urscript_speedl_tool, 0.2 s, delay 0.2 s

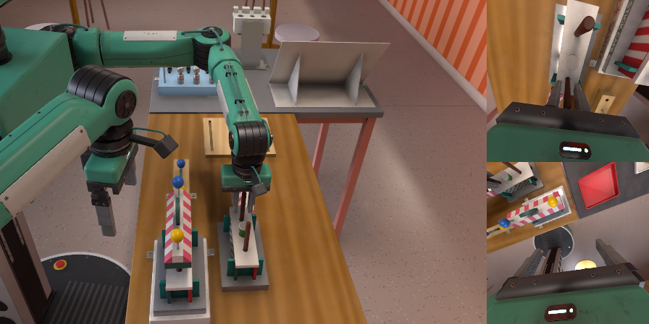R -172 532 523, 0 100 0, -8 0 -100, 110. L 49 759 750, -1 100 1, -99 0 -11, 25. Base. Camera 890, 4 63 77, 100 -7 0

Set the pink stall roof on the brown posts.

speedl(in_tool([0.000, 0.000, 0.000, 0.00, 0.00, 0.00]), a=5) # right
rq_move(0) # right
speedl(in_tool([-0.001, -0.001, -0.076, 0.00, 0.00, 0.00]), a=5) # left
rq_move(198) # left
set_base([0.000, 0.000, 0.00])
